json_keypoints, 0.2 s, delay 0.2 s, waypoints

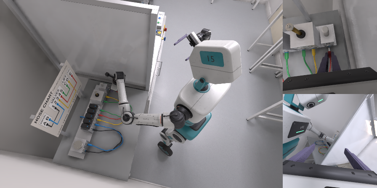R 341 -171 353, 11 99 -7, 92 -8 39, 128. L 614 310 58, 30 18 -94, 51 -86 0, 12. Base. Camera 8 609 1243, 30 -33 -89, -72 -69 1
{"right": {"points": [326.9, -290.3, 361.8, 272.7, -165.6, 324.6, 408.5, -177.2, 382.4]}, "left": {"points": [578.3, 289.0, 170.5, 622.2, 296.3, 57.8, 605.6, 324.0, 57.8]}, "base": [0.0, 0.0, 0.000]}

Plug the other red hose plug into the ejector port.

{"right": {"points": [327.3, -290.7, 361.6, 273.1, -166.0, 324.3, 408.9, -177.6, 382.1]}, "left": {"points": [585.8, 293.7, 170.9, 627.4, 306.6, 58.6, 617.0, 324.0, 58.6]}}
